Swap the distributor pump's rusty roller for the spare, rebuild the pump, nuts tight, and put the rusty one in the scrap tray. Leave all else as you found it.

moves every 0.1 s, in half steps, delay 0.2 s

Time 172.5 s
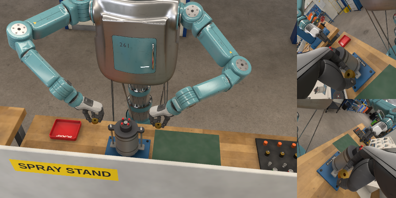C546 R445755465500600500600500495013t515526624i516563626m507545563e374677509 L514755459500600500599500483010t516471624i516436626m506456563e594707495

R501606521499534502500t501513497i502487496e508550499 L506604538500466500500
R502596520498530499500t501515496i502485495e510554500 L503596538500470500500
R503584518498526499500t501516496i503484495e507558508 L502584532500474500500
R501564511500516500500t501517495i503483494e505552509 L501564521500482500500
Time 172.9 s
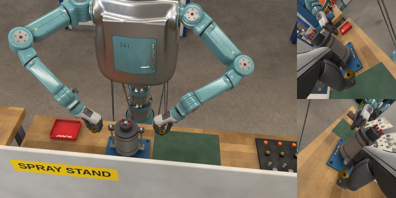C546 R442777470499600501595501468013t516526625i515563626m507545563e374686510 L518777467500600500600500510010t516471624i516436626m506456563e600714506

R500542503500508500500e507536508 L501544511
R500530500t501514496i502486495m500500499e508524503 L502532504
R500524500t501509498i501491498e508518499 L500524500497498500500t501489497i501512496m500499500
R498514499t500503499i500497499m500501500e504508498 L500514500t500496499i500504499m500499500
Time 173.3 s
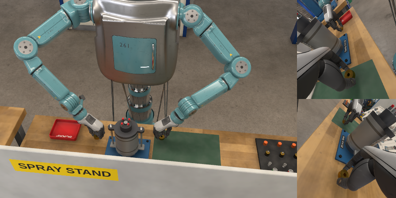C546 R443791473500600501590500457012t515527624i516563626m507545563e376696511 L518790472500600501597500523010t516471624i516436626m506456563e600720511

R500504500t500499500i500501500m500500501e501500498 L500504500500500500500t500501500i500499500m500501500
Ri500501500 Lt500501500i501499500m500501500
Rt500499500i500501500 Lt500502500i501498500
Rt500498500i500502500 Lt500502500i500498500
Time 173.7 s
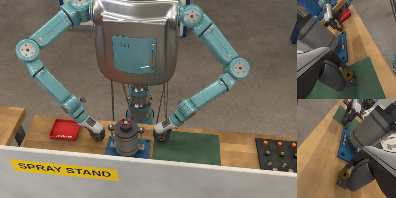C546 R443795473500600500590500456014t515525624i515564626m507545563e377698511 L518795472500600500597500524012t516472624i515435626m506455563e599721512

Rt500495500i500507500m500499502 Lt500506500i500494500m500500502
Rt500492500i500509500m500498504 Lt500507500i500492500m500500506
Rt500495500m500500506 Li500494500m500500507
Rt500499500m500500506 Lm500500506
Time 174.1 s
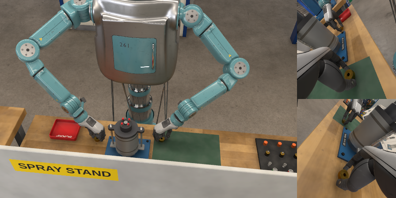C546 R443795473500600500590500456018t515523624i515568626m507545564e377698511 L518795472500600500597500524016t516475624i516431626m506456563e599721512

Rm500500506 Lm500500505
Rm500500505 Lm500500504
hold
hold
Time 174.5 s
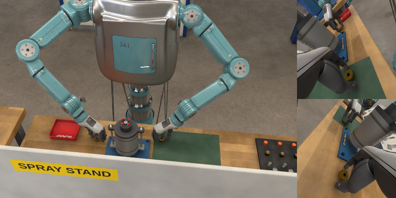C546 R443795473500600500590500456026t515518624i515575626m507544570e377698511 L518795472500600500597500524024t515480624i516425626m506456571e599721512

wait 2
R500498500 L500498500
R500488500 L500488500
R500472500 L500472500
R500450500 L500450500
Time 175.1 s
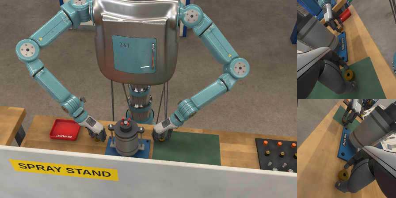C546 R443794473500600501590500456025t515519624i515575626m507544574e377698511 L518794472500600500597500524025t515480624i516425626m506456574e599721512

R500436500 L500436500
R500444500 L500442500
R500462500 L500462500
R500480500 L500482500
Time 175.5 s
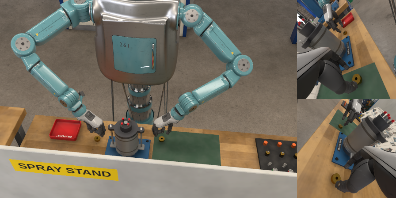C546 R443783473500600500590500456025t515519624i515575626m507544574e373693513 L518783472500600500597500524025t515480624i516425626m506456574e601717511

L501494498
hold
hold
hold
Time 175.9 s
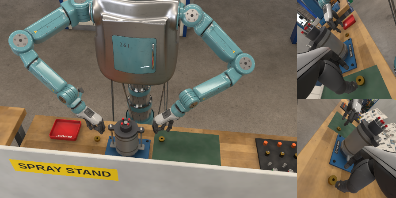C546 R443780473500600500590500456025t515519624i515575626m507544574e371690514 L518780472500600500597500524025t515480624i516425626m506456574e603715511

Lt500504501i500496501m500500505
Lt499513502i502485501m499495523
Lt500523501i505479501m498472544
Lt500526498i506475497m498448543
Lt500519497i506483497m498449527
Lm503462507
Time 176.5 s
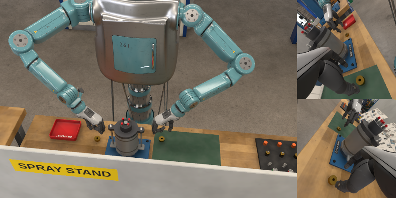C546 R443780473500600500590500456025t515519624i515575626m507544574e371690514 L518780472500600500597500524038t515489626i517416627m506455589e603715511

Lm503482501
hold
Lm501497500
Rt500494501i500509499m499501505
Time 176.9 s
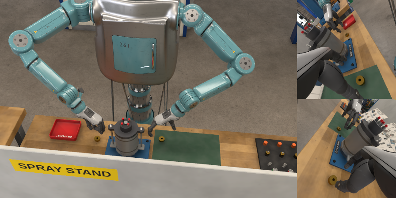C546 R443780473500600501590500456025t515519624i515575626m507544574e371690514 L518780472500600500597500524096t515511623i523395625m505399625e603715511

Rt499476500i501528496m498512524
Rt500457492i503541490m497546540
Rt499455483i506544482m498577529
Rt500467482i505529484m500574508
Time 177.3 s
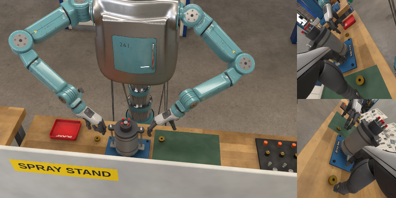C546 R443780473500600501590500456038t515512626i515585625m506545582e371690514 L518780472500600500597500524096t515512623i524394624m507394625e603715511

Rt499484488i503515490
Rt501495495
Rt501498497
R501500498
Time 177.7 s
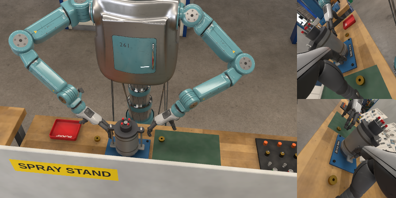C546 R443780473500600501590500456096t514465608i521629607m504628609e371690514 L518780472500600500597500524096t515512623i524394624m507394625e603715511

Rt500499499m499502499e496518512
Re490536525
Rm499503499e489544533
Rm499503499e492546532
Rm499504498e497546533
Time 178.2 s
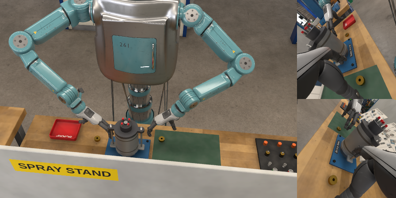C546 R443780473500600501590500456096t515464606i521630607m505629609e370694517 L518780472500600500597500524096t515512623i524394624m507394625e603715511

Re499546533
Re504546531
Re505546529
Re509546530
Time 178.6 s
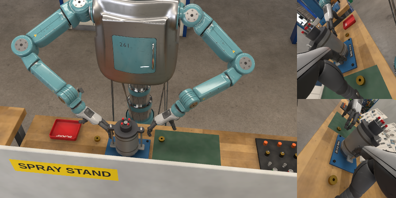C546 R443780473500600501590500456096t515464606i521630607m504629609e370704524 L518780472500600500597500524096t515512623i524394624m507394625e603715511

Re512548530
Re516548531
Re519550531
Rm499503498e525550530
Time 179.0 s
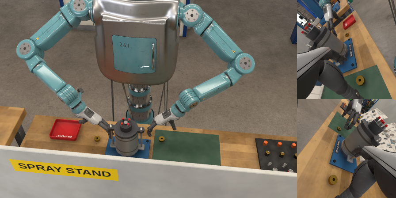C546 R442780473500600501590500456096t515464606i521630607m505630609e371713530 L518780472500600500597500524096t515512623i524394624m507394625e603715511

Re528550530
Rm498503498e533550529 L500500500
Re540552530
Re546552529
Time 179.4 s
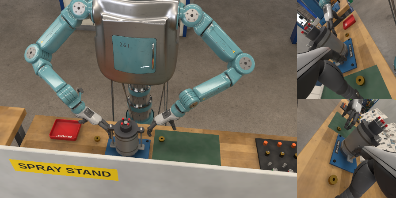C546 R442780473500600501590500456096t515464606i521630607m504630608e376724537 L518780472500600500597500524096t515512623i524394624m507394625e603715511

Re550552527
Rm499503498e539536518
hold
hold
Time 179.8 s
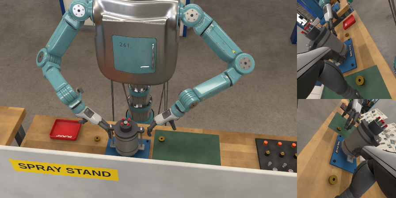C546 R442780473500600501590500456096t515464606i521630607m504630608e385735543 L518780472500600500597500524096t515512623i524394624m507394625e603715511

hold
R501494496505506497500t500505505i500494505m500495504 L500488500500496500500t500491501i500506501m500506500
R501490493513514493500t500511509i500489509m500489509 L500470497500492500500t500485501i500511501m500511500
R497484488524526486500t500512509i500488510m500488510 L500442497500484500500t500485501i500512501m500512500
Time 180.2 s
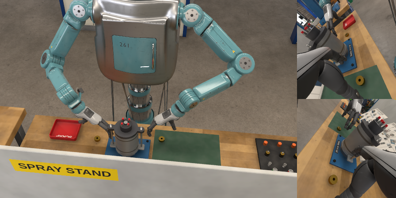C546 R442780473500600501590500456096t515464606i521630607m504631608e387736544 L518780472500600500597500524096t515512623i524394624m507394625e603715511

R491480483533536478500t500510507i500492506m500489508 L500418497500476500500t500490500i500511500m500512500
R488476480539542470500t500506504i500494504m500494504 L500402497500472500500i500504500m500505500
R487474482540546466500t500501502m500499500 L495394496500470500500i500503500m500505500
R487474482538548459500t500508503i500488505m500495501 L486394492500466500500t500496500i501500500m500501500
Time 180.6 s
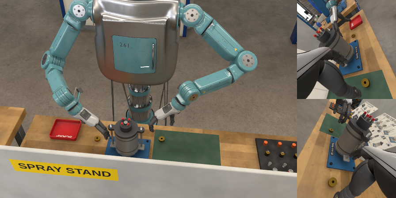C546 R442777471512598516581500441096t515475616i521618617m504619618e388736541 L518768472500600500594500535074t515496624i523408626m507407625e605712511

R487476484533548455500t500496497i500499501m500499501 L472400488501460498500t500490500i500503500m500504500e473494453
R488480486530548452500t500499499i500502499 L445418479501454498500t500499500i500499500m500501500
R493484489526548452500t500506502i500498500m500499500 L422440473500452500500t500503500i500502500m500502500
R497486490521548448500t501522507i500487504m500493501 L405466468500452500500
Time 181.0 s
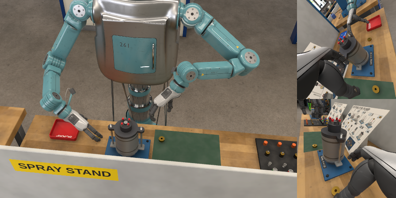C546 R440771468548582531555499417096t515481619i521610621m504614620e390737542 L515746470500600500582500558065t515491624i524411626m507411625e604708506

R502488494517548447500t500499499i500502499m500501500 L398488465500456500500
R511490496511548445500 L395500465500458500500
R515492497505548445500 L401510467500460500500
R517494498503544448500t500495498 L425530476500470500500
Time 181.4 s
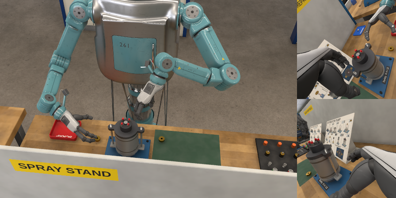C546 R441766465584551519522500402096t516491622i521605622m504611621e395743551 L496737463500600500557500582066t515493624i524412626m507412625e579716489

R520498501498538455500 L451550484498482499500
R517500501496528466500 L476558491e484518510
R513500500498518480500e531506522 L492554497499498502500t500497500i500502500m500503500e506516512
R506500499499510492500e504500511 L500544500t500495500i500504500m500505500
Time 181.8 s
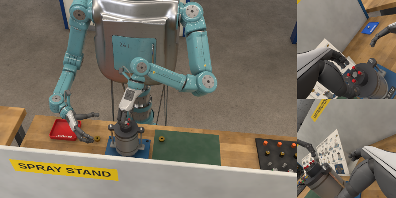C546 R444763464598519493493500400096t515479618i521614619m504615620e410749563 L481741458500600501538499592066t515493624i524413626m507413625e558720485

L502534501m500505500
L502518501t500495500i500504500m500505500
Lt500496500i500504500m500505500
Lt500496500i500505500m500505500
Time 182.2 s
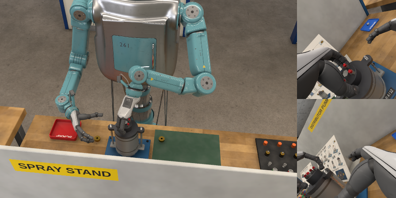C546 R447763464598506480480500402096t516479618i521614619m504616620e414750567 L479751458500600500536500593060t515490624i524415626m506416625e559723487

Lt500496500i500505500m500505500
Lt500496500i500505500m500505500
L500500500t500496500i500505500m500500499
Lt501485498i499508499m500508498
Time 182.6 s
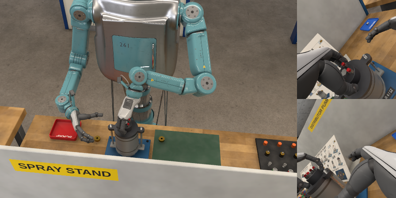C546 R447763464598506481481500402096t516479618i521614619m504616620e414750567 L479753458500600500536500593048t515485624i524421626m506422626e559723488

Lt503467492i498516497m499516495
Lt505455483i498523494m499523492
L500500500i498523494
Lt505455482i497525493m500525491
Li497525493
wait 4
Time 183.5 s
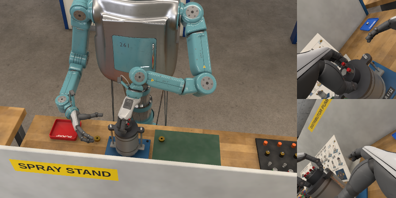C546 R447763464598507481481500402096t516479618i521614619m504616620e414750567 L479753458500600500536500593043t515482624i524424625m507424625e559723488

hold
L497500500
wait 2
R500500500 L497492500
L497480500
L497464500
L500446500
L507438498
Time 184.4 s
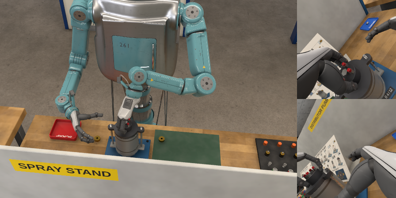C546 R447763463598507481481500402096t516479618i521614619m504616620e414750567 L479752458501600501536499593043t515482624i524424625m507424625e559723487

L519440492
L549450480
L578470470
L595486463
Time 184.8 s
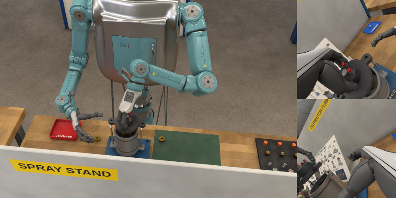C546 R447763463598507481481500402096t516479618i521614619m504616620e414750567 L480742457500600500536500593043t515482624i524424625m507424625e559719485

R504500501 L598492463e595482522
R514500498 L598492463e591476527
R528500497e501500496 L598492463e585474532
R547502492498498499500e499500492 L598498463e579474535
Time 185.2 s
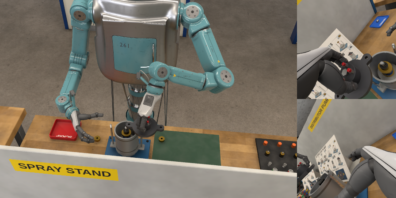C546 R447763463598507481481500402096t516479618i521614619m504616620e414750567 L499740450500600500536500593043t515482624i524424625m507424625e576716488

R563504489e502502488 L593508464e571476539
R571504488e508502486 L578530470e556486539
R573504489e507502485 L561550477e540498537
R570504489e503502480 L538566487e522510530
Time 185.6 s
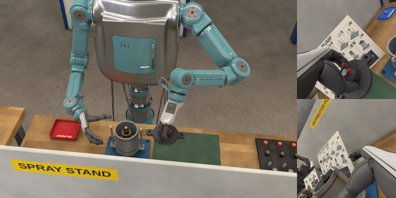C546 R458764461598506481481499402096t515479618i521614619m504616620e414750565 L522742441500600500536500593043t515482624i524424625m507424625e593711496

R566504491e500500477 L518574494t506454481e507520523
R555504492e508500481 L504578498e496526518
R541502494501500498500 L500578500e490528515
R529500495 L499578502e489528514
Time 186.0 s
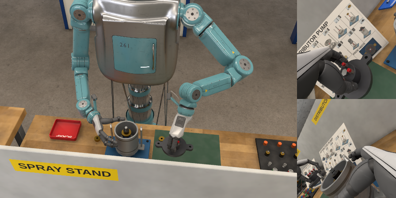C546 R473765459598506482482499402096t515479618i521614619m504616620e415750561 L529759438500600500536500593043t516482624i524424625m507424625e598713503

R522500497 L499576502e486528512
R513500500 L498572503e484526510
R504500501 L499564502e484524510
L499546502e487518507
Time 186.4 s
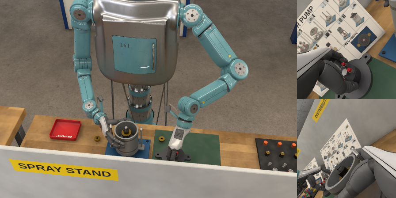C546 R480765457598505482481500402096t515479618i521614619m504616620e418751558 L530778438500600501536499593043t517482625i524424625m507425625e595720506

L499530502e490512503
L499516502e494506501
R499500502 L500518500t502464489i498519496m498518494e494504501
L500508500t500487498i499506499m499506499
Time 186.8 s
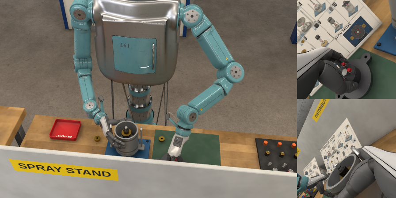C546 R480765457598505481481500402096t515479618i521614619m504616620e419751558 L529789438500600500536500593043t517482625i524424625m507425625e592725508

Lt500501500i500499500m501500500
Lt500501500i500499500m501499500
Lt500501500i500499500m501499500
Lt500501500i500498500m500498500
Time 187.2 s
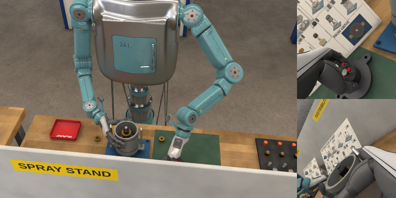C546 R480765458598505482482500402096t515479618i521614619m504616620e419751558 L529791438500600500536500593047t517484625i525422626m507423626e591725508

Lt500505499i500495499m500495499
L500502503t499510499i499489499m500489499
Lt499511500i499487500m499487500
Lt499507500i499493500m499492500
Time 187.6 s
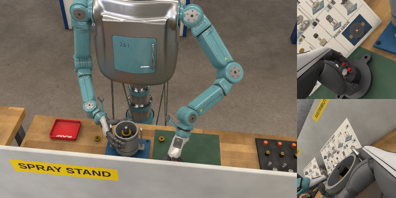C546 R480765458598505482481500402096t515479618i521614619m504616620e419751558 L529790438500600500536500593052t517486625i525420625m507420626e592725508

Li500499500m499498500
Li500502500
hold
Lm500501500
hold
Lt500499500
L500498500
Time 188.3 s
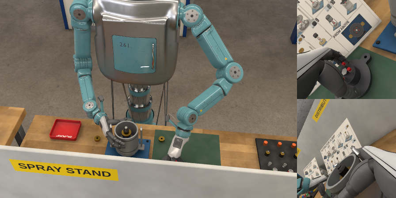C546 R480765458598505482481500402096t515479618i521614619m504616620e419751558 L529791438500600500536500593071t515496624i524410625m506410625e592725508

L500486500
L500468500
L500442500
L498424499
L500434500
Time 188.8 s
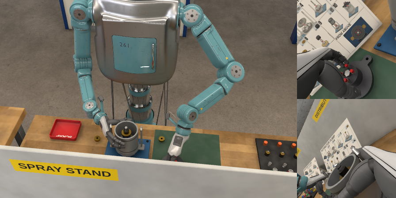C546 R480765458598505482481500402096t515479618i521614619m504616620e419751558 L529786438500600500536500593070t515496624i524410625m506410625e593724508

L500456500
L500478500
hold
hold
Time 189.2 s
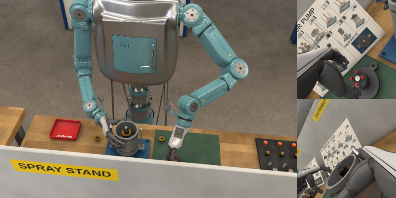C546 R480765458598505482482500402096t515479618i521614619m504616620e419751558 L529774438500600500536500593070t515496624i524410625m506410625e596720506

hold
Rt500504503i500497503m500494503
hold
Ri500494503m500495503
Rt500505503i500491504m500495503
Rt500506502i500497501m500495502
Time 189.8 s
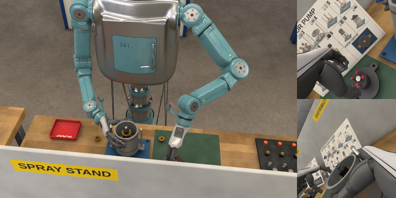C546 R480765458598505482481500402096t515481620i521613621m504611622e419751558 L529773438500600500536500593070t515496624i524410625m506410625e596719506

Rt500506502m500495501
Rt500503501m500495500
Rm500494500
Rm500494500
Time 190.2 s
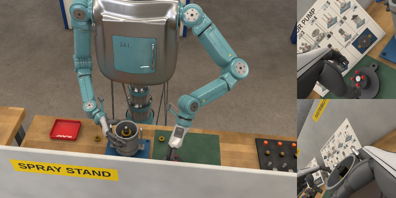C546 R480765458598505482482500402096t515485622i521609623m504606625e419751558 L529773438500600500536500593070t515496624i524410625m506410625e596719506

Rt500507502i500496502m500497501
Rt500524505i500486504m500493501
Rt501539504i499477505m500487501
Rt501542502i499474504m500485500
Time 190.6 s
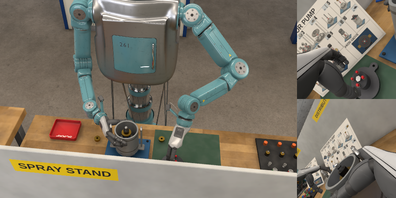C546 R480765458598505482482500402096t515486622i521608623m504602625e419751558 L529773438500600500536500593070t515496624i524410625m506410625e596719506

Rm500484500
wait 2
R500492500t500537502m500482501
R500480500500500497500
R500466500
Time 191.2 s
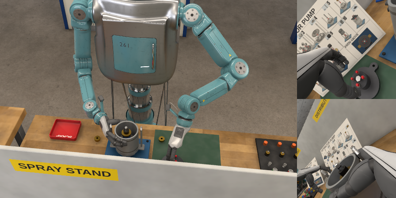C546 R480765458598505482482500402096t516492624i521605623m504603625e419751558 L529773438500600500536500593070t515496624i524410625m506410625e596719506

R500456500 L500498500
R500444500
R501436498
R501420498t504537502e443484478
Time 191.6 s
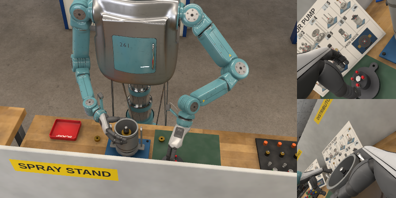C546 R480759458598504482481500402096t513492623i520605623m504603625e415750558 L529773438500600500536500593070t515496624i524410625m506410625e596719506

R502406501498498499500e477494490
R502392501
R496392499
R467408497500502500500
